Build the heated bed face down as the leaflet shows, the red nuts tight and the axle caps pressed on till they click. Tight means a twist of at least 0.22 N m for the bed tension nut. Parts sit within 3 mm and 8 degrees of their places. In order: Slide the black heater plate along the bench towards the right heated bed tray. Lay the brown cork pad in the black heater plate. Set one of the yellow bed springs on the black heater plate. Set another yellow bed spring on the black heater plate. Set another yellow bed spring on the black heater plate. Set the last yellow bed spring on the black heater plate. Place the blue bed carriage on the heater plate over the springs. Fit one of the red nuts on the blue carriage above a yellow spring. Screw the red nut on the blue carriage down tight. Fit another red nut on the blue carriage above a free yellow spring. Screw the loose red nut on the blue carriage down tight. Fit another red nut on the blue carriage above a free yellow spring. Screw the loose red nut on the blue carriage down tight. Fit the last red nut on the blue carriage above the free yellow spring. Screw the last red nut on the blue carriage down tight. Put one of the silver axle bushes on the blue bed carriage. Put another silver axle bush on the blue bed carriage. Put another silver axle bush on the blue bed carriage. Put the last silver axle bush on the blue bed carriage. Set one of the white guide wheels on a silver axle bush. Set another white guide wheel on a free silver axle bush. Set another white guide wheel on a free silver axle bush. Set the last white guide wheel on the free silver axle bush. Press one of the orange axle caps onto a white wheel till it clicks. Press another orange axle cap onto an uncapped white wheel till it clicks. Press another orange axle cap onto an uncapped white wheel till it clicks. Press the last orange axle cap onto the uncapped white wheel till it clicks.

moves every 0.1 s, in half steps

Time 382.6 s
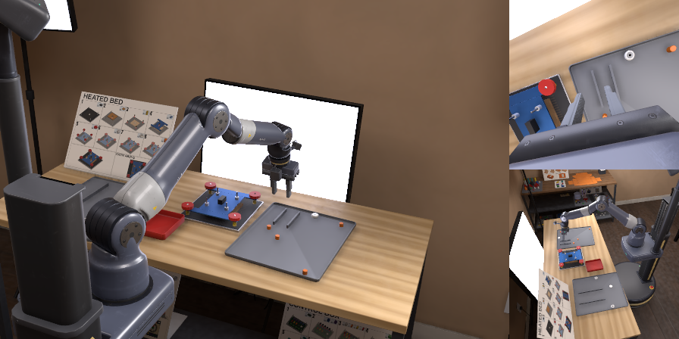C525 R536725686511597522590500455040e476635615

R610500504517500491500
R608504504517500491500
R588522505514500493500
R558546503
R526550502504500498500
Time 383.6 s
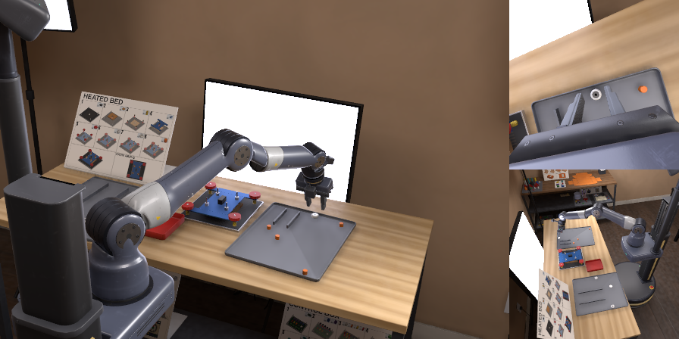C525 R562736687517592535590500456040e490656615

hold
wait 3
R498518498
R498536500
R498538500
R500524498
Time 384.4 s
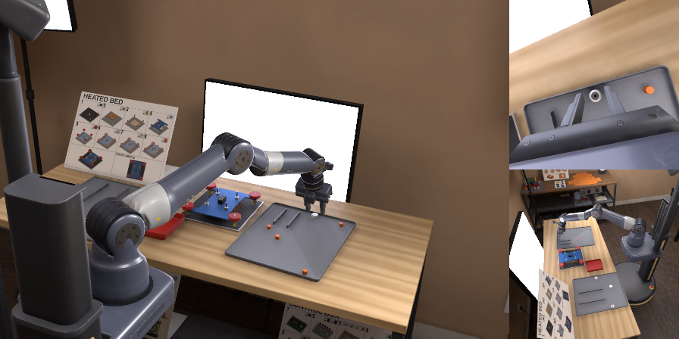C525 R562742687517592535590500456040e491660615

R500512498
R498506498
hold
hold
R500498500
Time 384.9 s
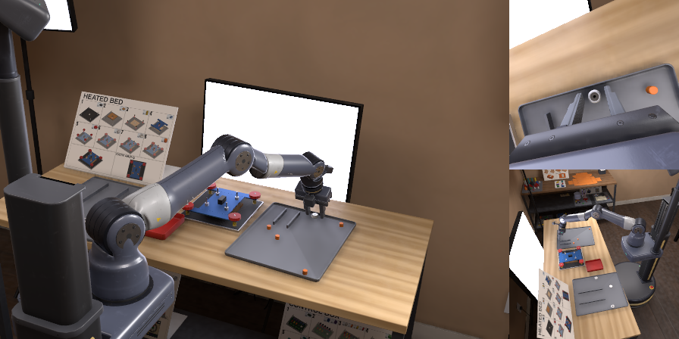C525 R562744687517592535590500456040e491660616

R500498500502500498460
hold
R498498498500500500500
hold
hold
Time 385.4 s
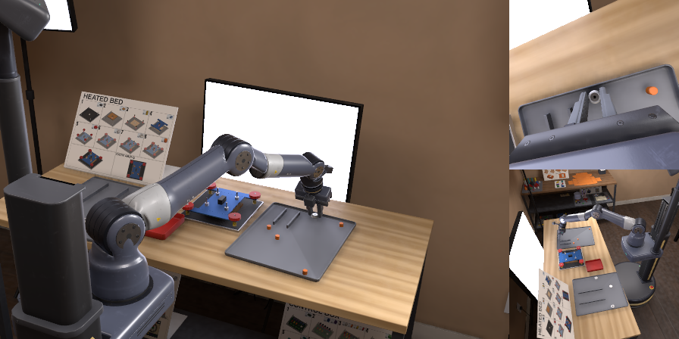C525 R562744687518592535590500456023e491660616

hold
R498488498
R498470498
R496442500
R490418501
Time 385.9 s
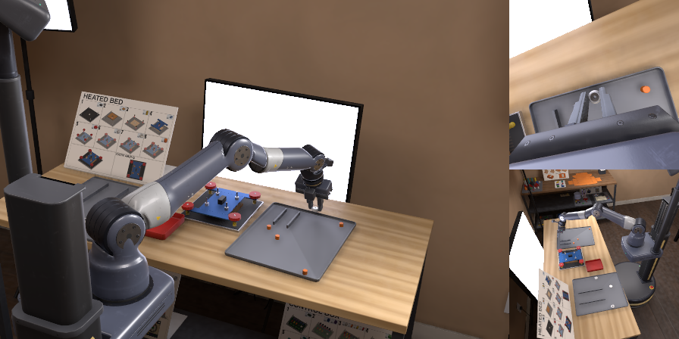C525 R561735687518592535590500455023e490656615

R470416506500498500500
R439438514500496500500
R415462521500494500500
R404484524500494500500
R400494524500494500500
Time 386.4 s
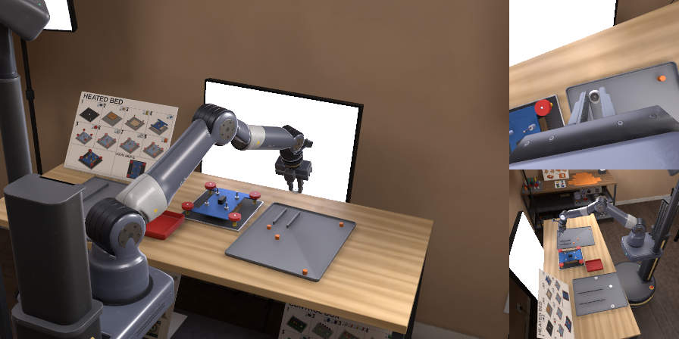C525 R542724693516592536591500459023e480639615

R400498524500494500500
R398498524500492500500
R398498524500492502500
R398498524500492502500
R400498524500494500500
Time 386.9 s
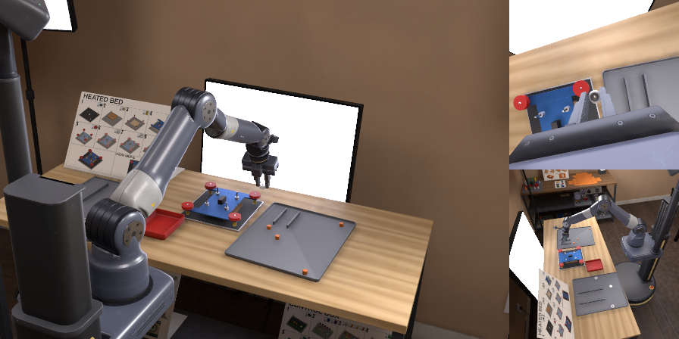C525 R515724700514592537594500466023e466629617

R398498526500494500500
R398498526500494500500
R400500524500492500500
R405498522500492500500
R415500519500494502500
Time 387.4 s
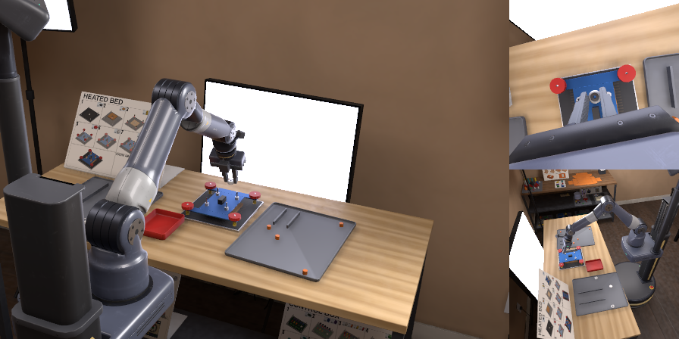C525 R488724707512592538596499471023e453624620

R427504516500496502500
R451508511500496500500
R478514505
R494514500
hold
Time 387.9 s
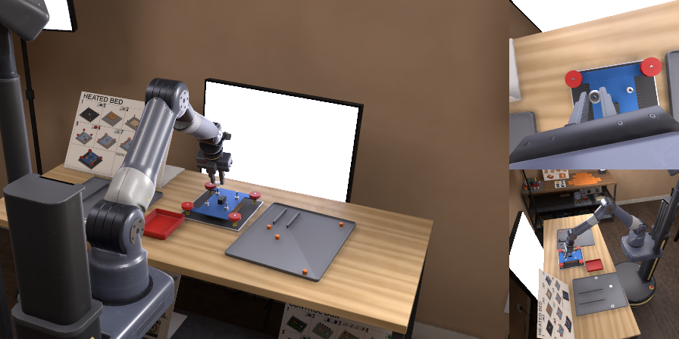C525 R479727710511592538596500473023e448624623

hold
hold
hold
hold
R502498496
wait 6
R500500498
R500506498
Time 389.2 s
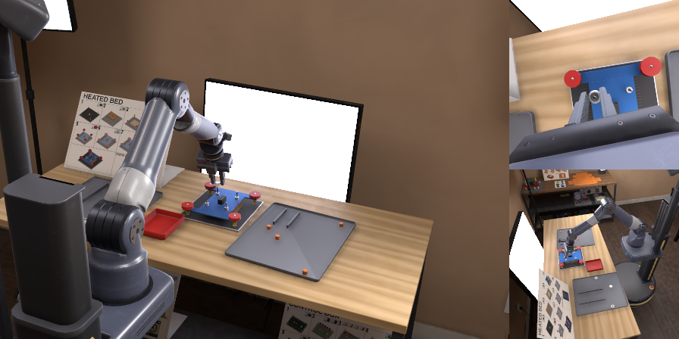C525 R479727710511592538596500473023e448625623

R500510500
R500510500
R500508498
R500508498
R500508498
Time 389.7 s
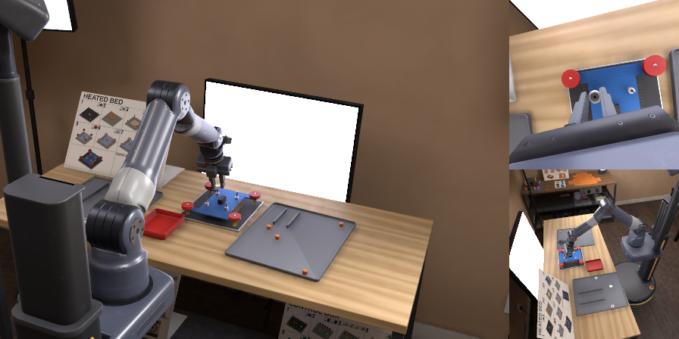C525 R480730710511592537596500473023e449626624

R500508498
R500510498
R500510498
R500510498
R500510498
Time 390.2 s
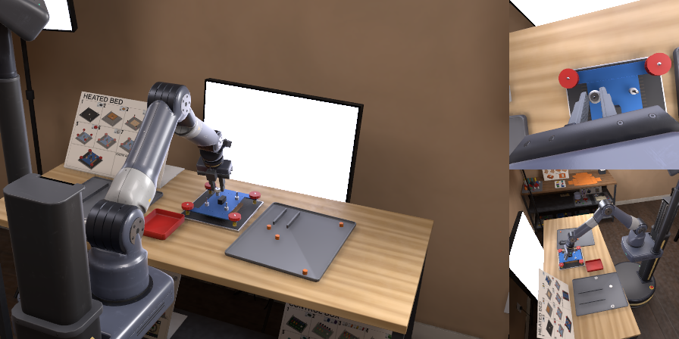C525 R480734710511592537596500473023e449628625

R500508498
hold
hold
R500500498500500500514
R500500498500500500511
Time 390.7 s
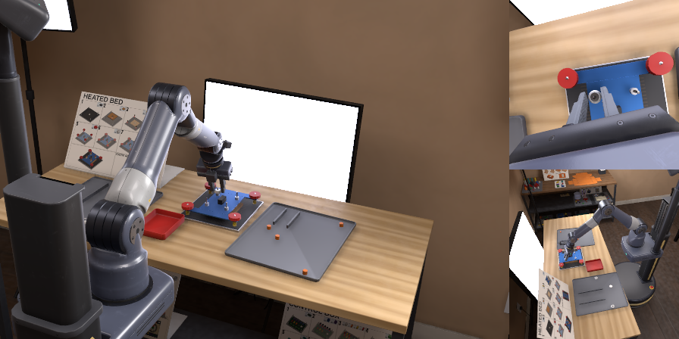C525 R479734710511592538596500473032e449628626

hold
hold
R500490496
R498468496
R482452491498496502506
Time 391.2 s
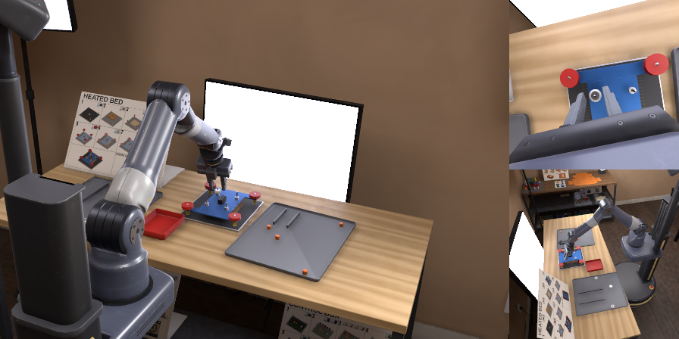C525 R479730710511592538596500474034e449627624

R447452479494490502500
R416464467492486502500
R400482458490482501500
R394496456488480501500
R394500456488480501500
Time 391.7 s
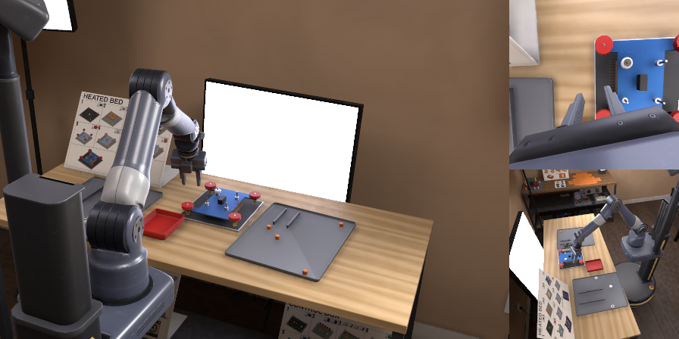C525 R454725700504595530599499489040e439617618

R394500456488480503500
R394500456488480503500
R394500456488478501500
R395500454488478499500
R396500456488480499500
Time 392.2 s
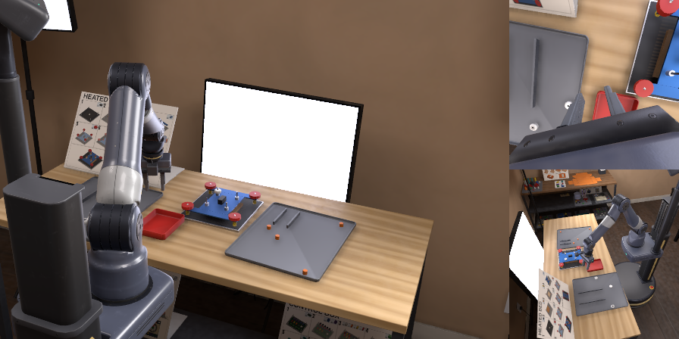C525 R425725689499598520600499509040e426612614

R394500456488480499500
R396500456488480499500
R396498456490480499500
R398500456488480499500
R398500454488480499500
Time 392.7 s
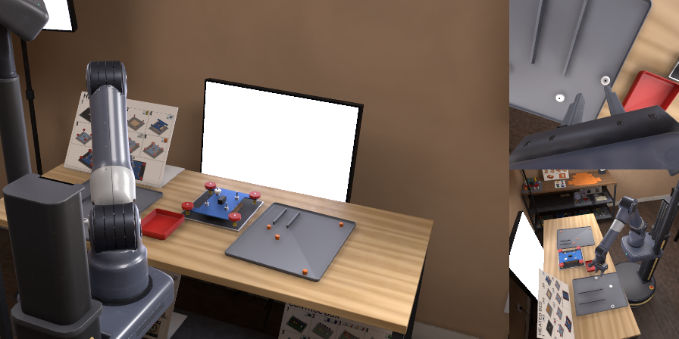C525 R399725678498600510597499526040e413610611

R398502456488480497500
R400506458490480497500
R416520463492484498500
R445542475494490500500
R471554486496494500500
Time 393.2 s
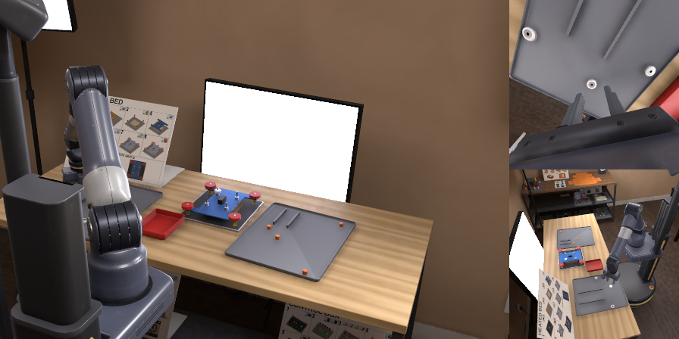C525 R375732669500600501591500541040e400614611

R490542495
R498524498
R502510498
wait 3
R502498498
hold
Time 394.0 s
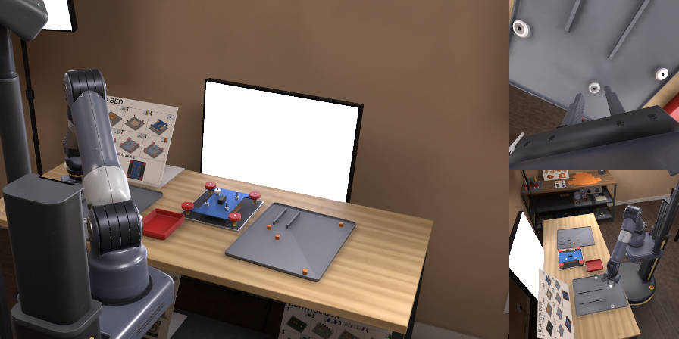C525 R374737668500600500591500541040e398617614

R502498500
R502498500
hold
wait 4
R502518498
R500534498
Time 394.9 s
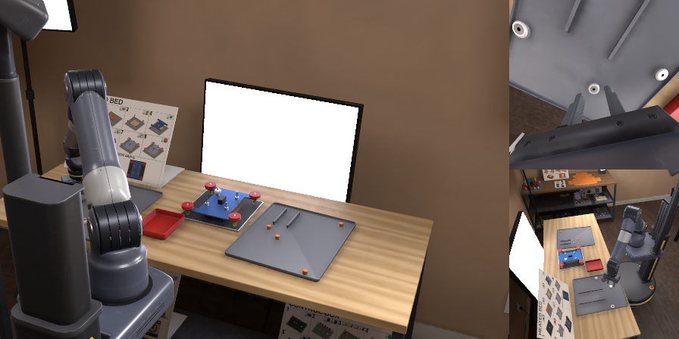C525 R374737668500600500591500541040e398618615

R500536498
R500526498
R502514498
R502504498
hold
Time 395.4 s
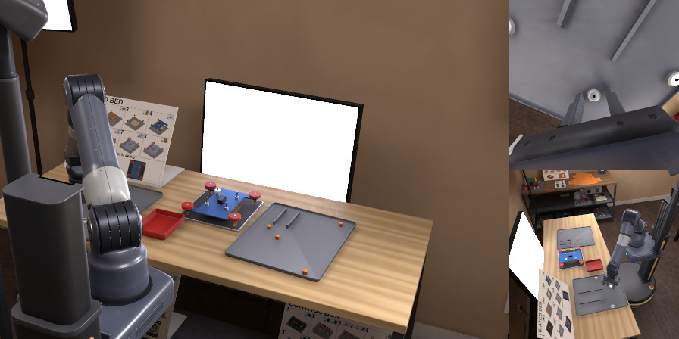C525 R374745668500600500591500541040e396622618

hold
R500498500500500500460
hold
hold
hold
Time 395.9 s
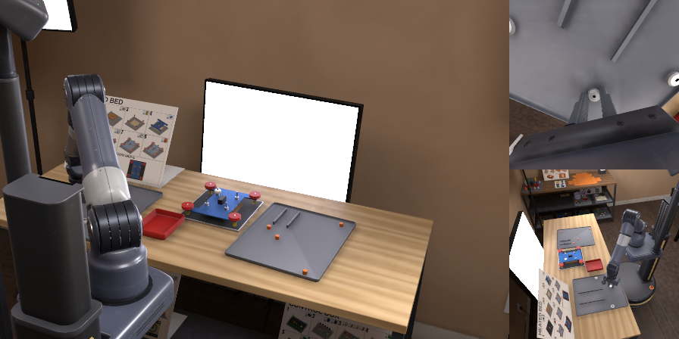C525 R374745668500600500591500541023e396622618

R502500498
hold
R502496498
R502478498
R502454498
R508426500
R522412505500504500500
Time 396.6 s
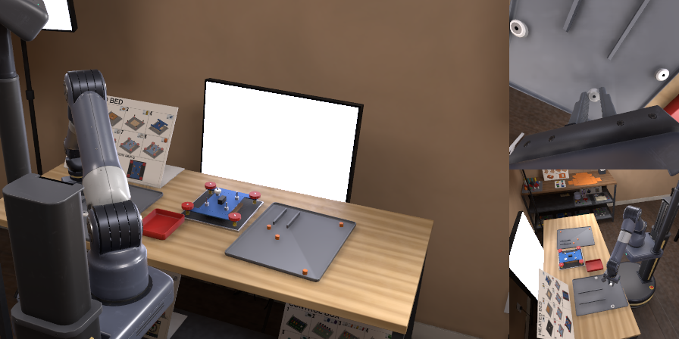C525 R375735669500600500591500541023e399617614

R551428513500510500500
R581456521498516500500
R599480526498520500500
R603494528500522500500
R603498528502522500500
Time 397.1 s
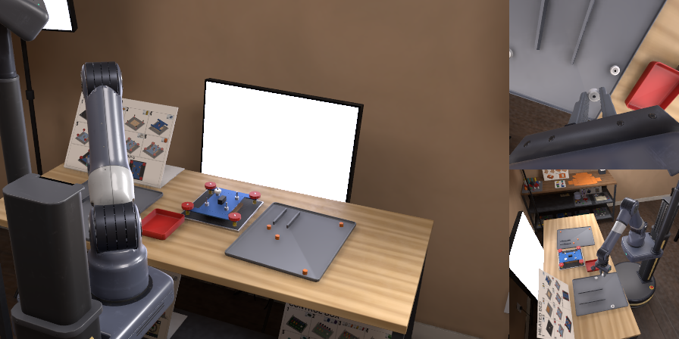C525 R396725674499600500596501527023e411611612

R605498528502522498500
R605498528500522498500
R605500528500522500500
R605500528500522500500
R603500526500520498500
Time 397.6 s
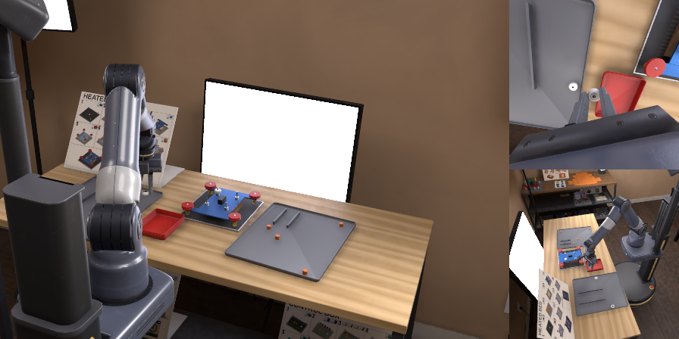C525 R424725682499600500600501506023e424614616

R605498528500520498500
R605498528500522500500
R605498528502522500500
R603500526502522498500
R603498526500522498500
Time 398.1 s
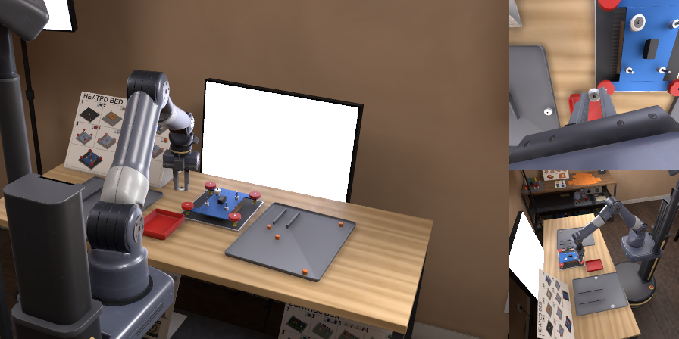C525 R453725690500600500599500486023e438619621

R603498528500522500500
R603498528500522500500
R603500526500520498500
R603500526500520498500
R597500526502520500500
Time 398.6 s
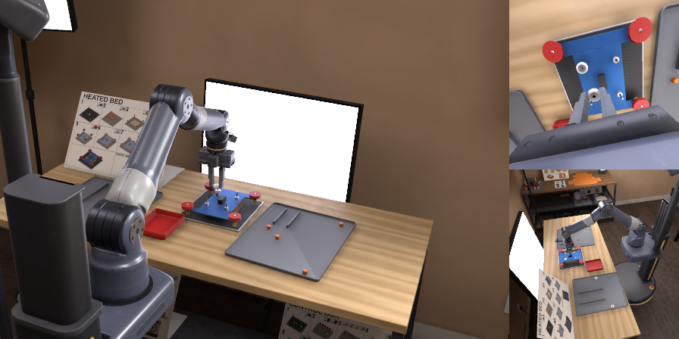C525 R481725698500600499594500466023e452631627

R585502523502518500500
R567506518500514498500
R540512508500508498500
R516516503
R502510500
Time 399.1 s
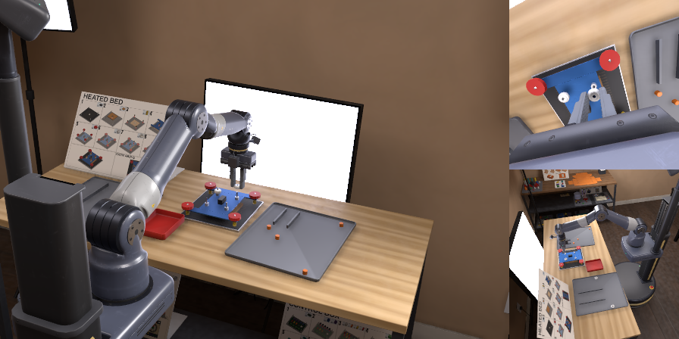C525 R496727702500600500590500456023e460642630

hold
hold
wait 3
R498500498
R498500498500502500500
R498498498
